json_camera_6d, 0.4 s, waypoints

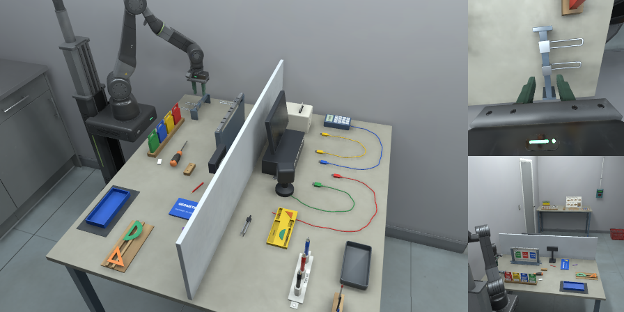R -187 -346 2059, 4 77 64, -94 -19 28, 40. Base. Camera 1162, -4 -77 -64
{"arm": {"position": [-0.187, -0.346, 2.059], "rotation": [-0.342, 0.611, -0.714, -0.939, -0.192, 0.285], "gripper": 0.040}, "base": [0.000, 0.000, 0.000]}

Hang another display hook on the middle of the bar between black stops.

{"arm": {"position": [-0.187, -0.299, 2.098], "rotation": [-0.342, 0.611, -0.714, -0.939, -0.193, 0.285], "gripper": 0.040}, "base": [0.000, 0.000, 0.000]}
